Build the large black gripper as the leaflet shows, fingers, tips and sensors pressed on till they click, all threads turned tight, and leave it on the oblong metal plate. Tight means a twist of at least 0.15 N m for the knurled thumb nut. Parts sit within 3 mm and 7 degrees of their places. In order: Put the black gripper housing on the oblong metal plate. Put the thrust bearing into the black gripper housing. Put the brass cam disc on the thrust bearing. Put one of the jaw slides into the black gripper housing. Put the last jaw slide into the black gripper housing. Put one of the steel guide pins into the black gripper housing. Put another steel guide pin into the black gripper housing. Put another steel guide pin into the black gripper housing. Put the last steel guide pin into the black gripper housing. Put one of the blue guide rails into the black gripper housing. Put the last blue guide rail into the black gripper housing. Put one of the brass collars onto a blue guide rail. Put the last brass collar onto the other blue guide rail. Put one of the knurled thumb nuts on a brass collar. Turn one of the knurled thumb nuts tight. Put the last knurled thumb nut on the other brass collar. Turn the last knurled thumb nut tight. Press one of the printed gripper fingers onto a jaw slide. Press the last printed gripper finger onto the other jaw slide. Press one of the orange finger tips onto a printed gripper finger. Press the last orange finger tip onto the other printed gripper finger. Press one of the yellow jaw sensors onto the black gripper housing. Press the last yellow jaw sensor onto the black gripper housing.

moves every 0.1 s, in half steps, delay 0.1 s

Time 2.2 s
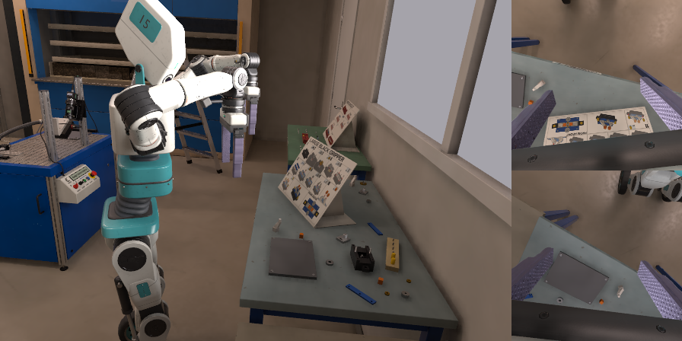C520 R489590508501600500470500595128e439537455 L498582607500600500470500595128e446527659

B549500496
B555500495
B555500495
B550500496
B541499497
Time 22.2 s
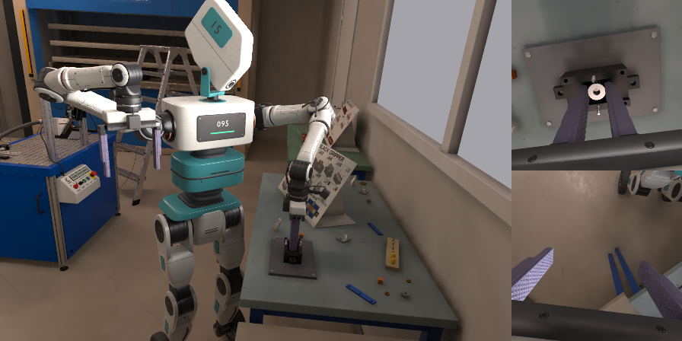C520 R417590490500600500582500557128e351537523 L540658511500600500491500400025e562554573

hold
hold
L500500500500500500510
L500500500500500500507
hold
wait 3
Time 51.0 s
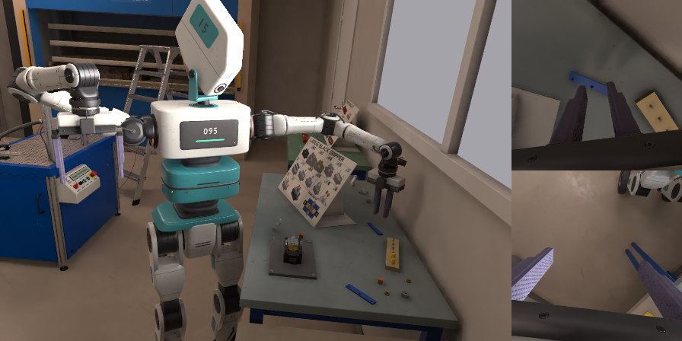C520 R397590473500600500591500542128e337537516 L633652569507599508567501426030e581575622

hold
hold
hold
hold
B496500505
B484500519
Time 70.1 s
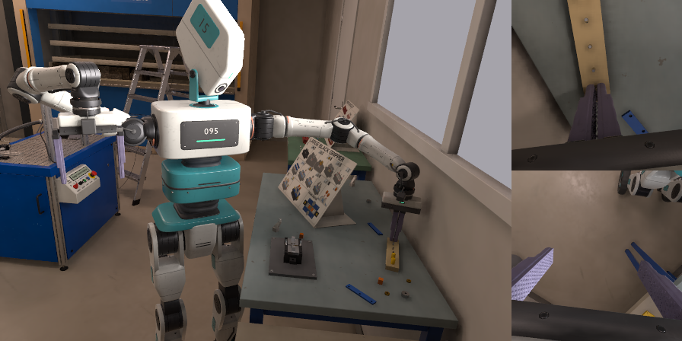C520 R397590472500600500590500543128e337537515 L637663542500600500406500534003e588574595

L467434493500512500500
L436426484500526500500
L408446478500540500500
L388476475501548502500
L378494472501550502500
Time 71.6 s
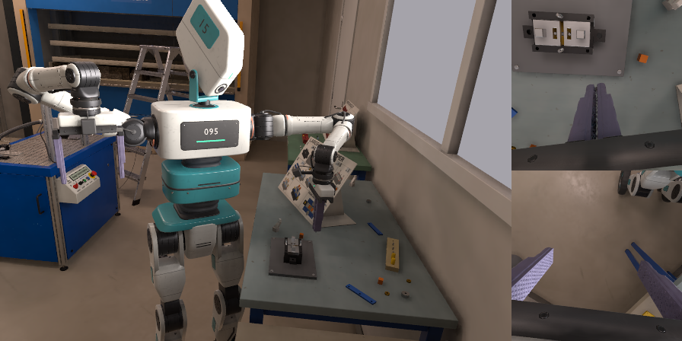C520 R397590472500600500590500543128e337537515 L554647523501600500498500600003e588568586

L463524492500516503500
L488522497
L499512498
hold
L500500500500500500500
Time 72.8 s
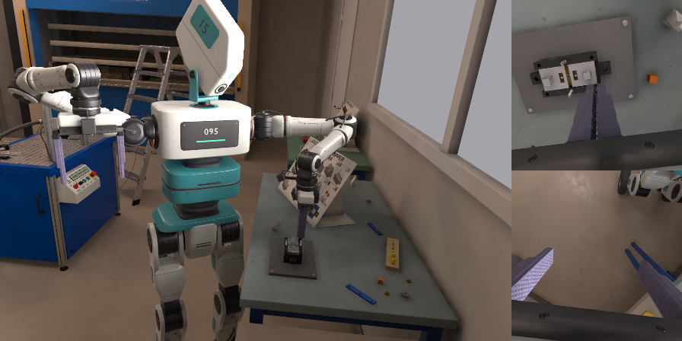C520 R397590472500600500590500543128e337537515 L547653521500600500509500600003e588570582

L500512500
L500508500
hold
hold
L500500500500500500510
hold
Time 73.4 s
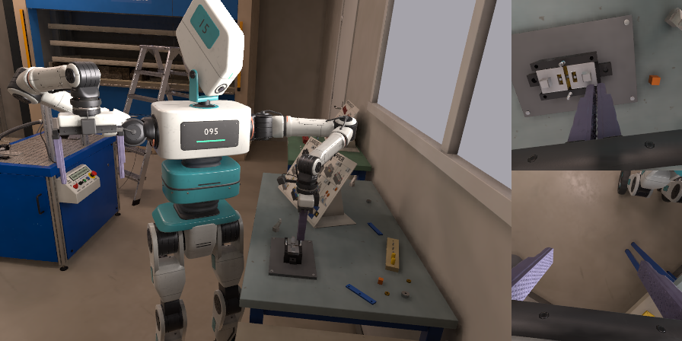C520 R397590472500600500590500543128e337537515 L547655521499600500509500600003e588570581

hold
hold
hold
hold
L501480502
L507462502500500500506e499482508
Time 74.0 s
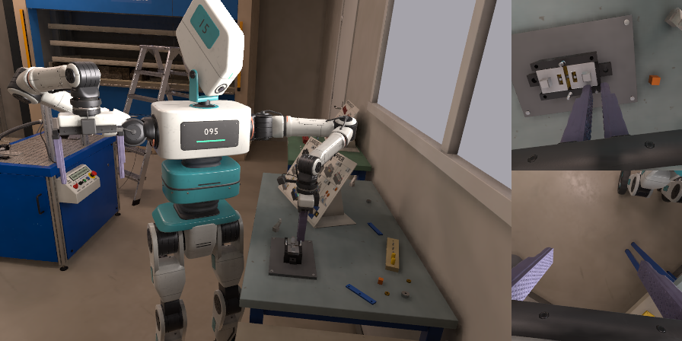C520 R397590472500600500590500543128e337537515 L547653521500600501509500600013e588570582

L535466505
L570480511
L601492517500500500500
L620496519
L627500521
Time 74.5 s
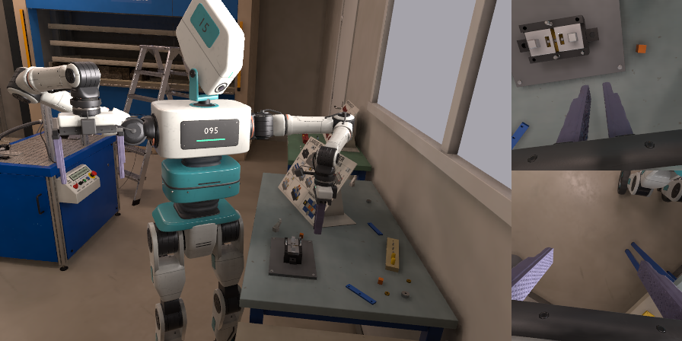C520 R397590472500600500590500543128e337537515 L568648524499600500509500600019e588569596

L629500520
L629500520
L629500520
L629502520
L627504519e500494487
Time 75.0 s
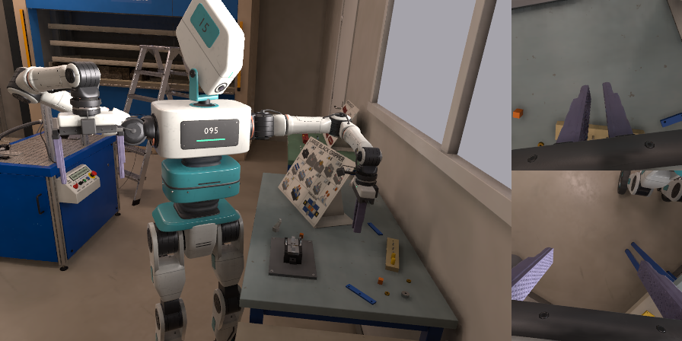C520 R397590472500600500590500543128e337537515 L603648530499600500509500600019e587571602

L629518517
L626534517
L602546516
L572544509499500496500
L538528503
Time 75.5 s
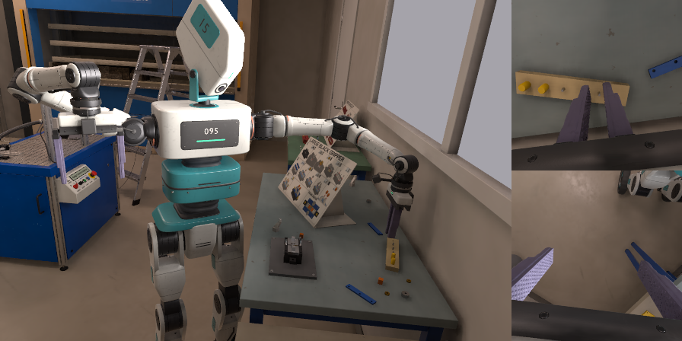C520 R397590472500600500590500543128e337537515 L633658534499600500509500600019e588573592

hold
hold
hold
L502512499
L500522497
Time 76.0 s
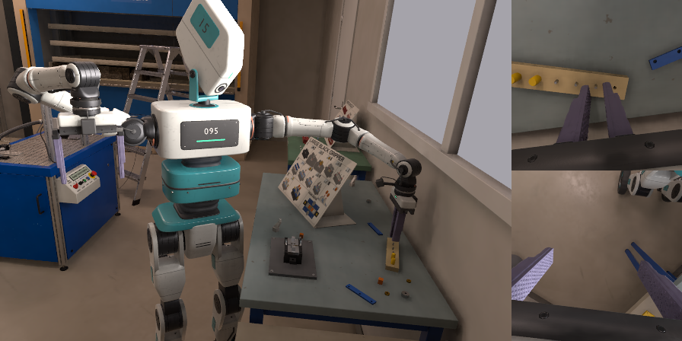C520 R397590472500600500590500543128e337537515 L634659534500600500509500600019e588574591

L499526498
L500524500
L500514500
hold
hold
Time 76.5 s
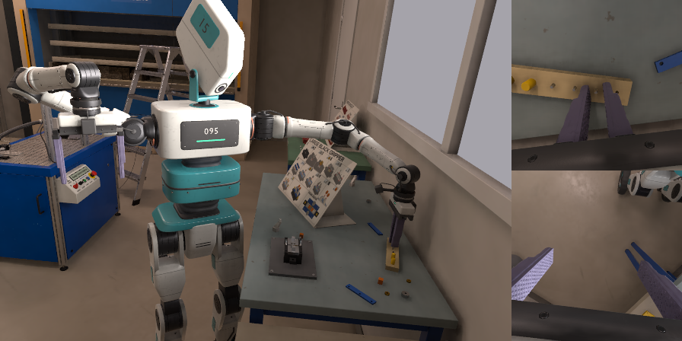C520 R397590472500600500590500543128e337537515 L634664534500600500509500600019e588575590

L500500500500500500480
hold
hold
hold
hold
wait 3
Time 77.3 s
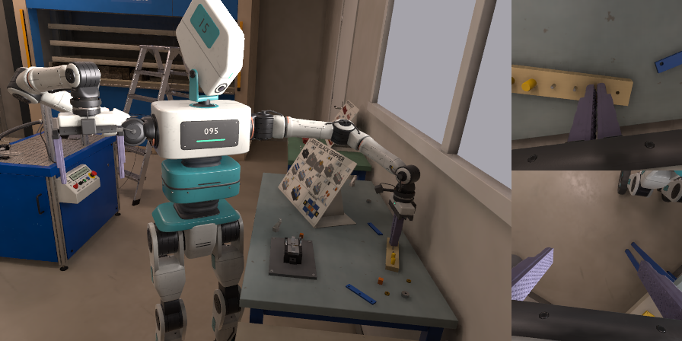C520 R397590472500600500590500543128e337537515 L634664534500600500509500600004e588575590

L500478500
L493454498
L467432488
L434424476
L406446465e498478520
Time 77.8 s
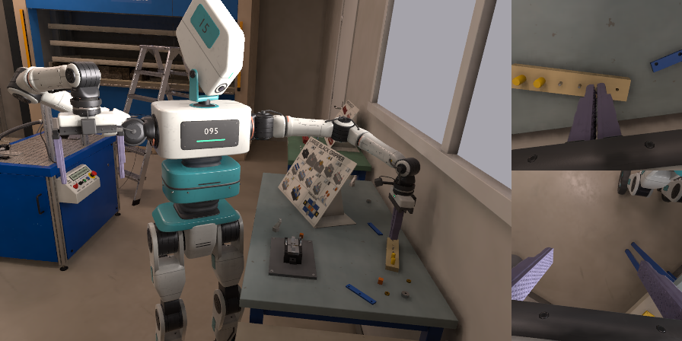C520 R397590472500600500590500543128e337537515 L629652532501600499509501600004e588571595

L388478459
L381496457
L380500455
L379500454
L379502454e500488459
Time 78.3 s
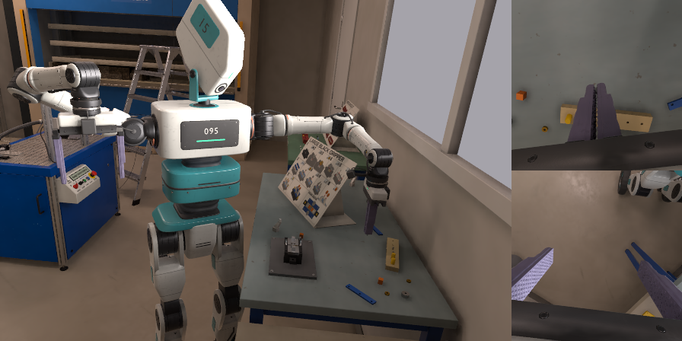C520 R397590472500600500590500543128e337537515 L595647519501600500509500600004e588569594

L379504454
L380500455
L378500456
L380500455
L385502456
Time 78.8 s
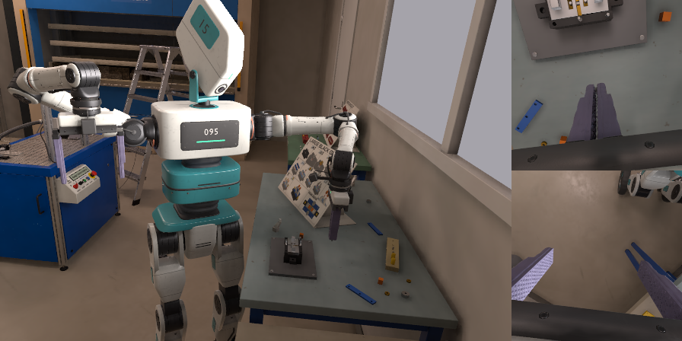C520 R397590472500600500590500543128e337537515 L565647509501600500509500600004e587566576

L396504460e479490419
L428516473
L462524487
L486522496
L499512498
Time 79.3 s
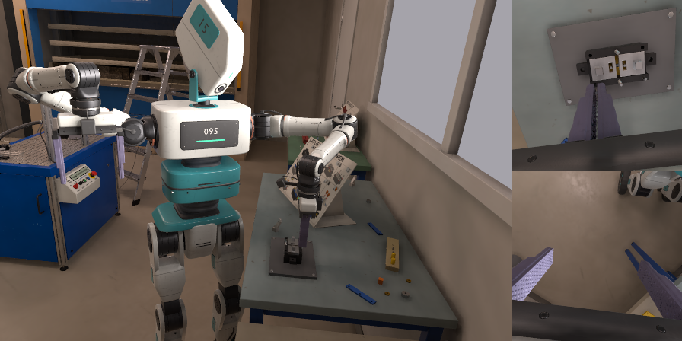C520 R397590472500600500590500543128e337537515 L545651501500600500509500600004e583566563

hold
hold
hold
L500500500
L502504499
L502508499500500497500
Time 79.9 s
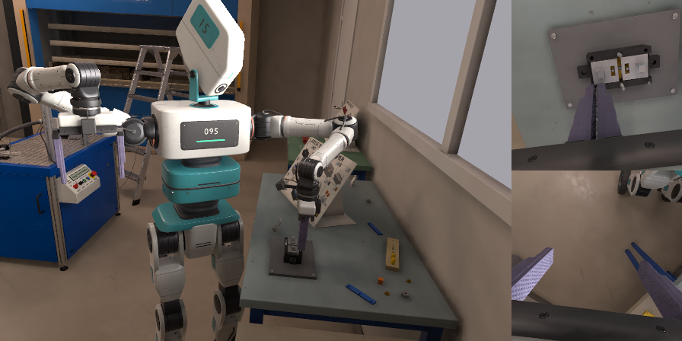C520 R397590472500600500590500543128e337537515 L545652501500600500509500600004e583567563

L501510502
L500510500
L500510500
L500510500
hold
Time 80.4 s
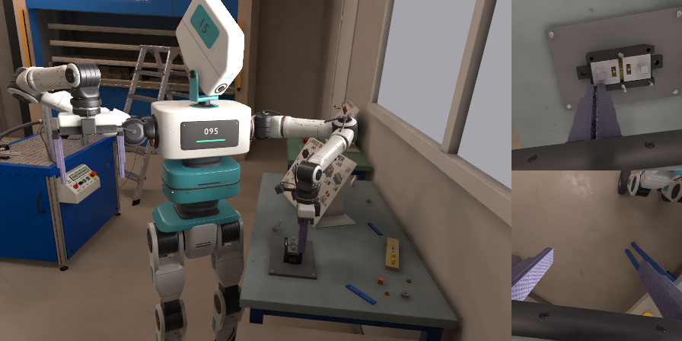C520 R397590472500600500590500543128e337537515 L545655501501600500509500600004e583568562

hold
hold
L500500500500500500510
hold
hold
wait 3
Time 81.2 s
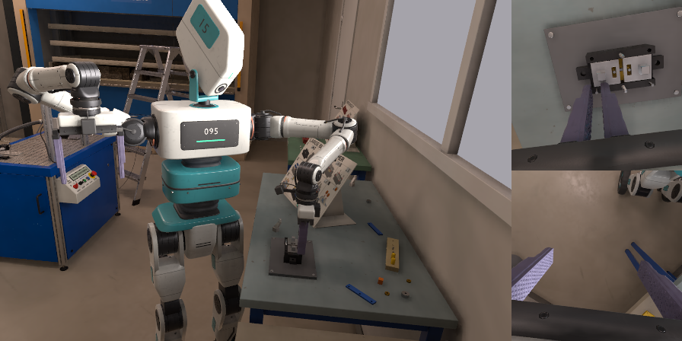C520 R397590472500600500590500543128e337537515 L545655501501600500509500600014e583568562

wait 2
L501478502
L508460504500500500506
L537464511
L570480521
L601492530
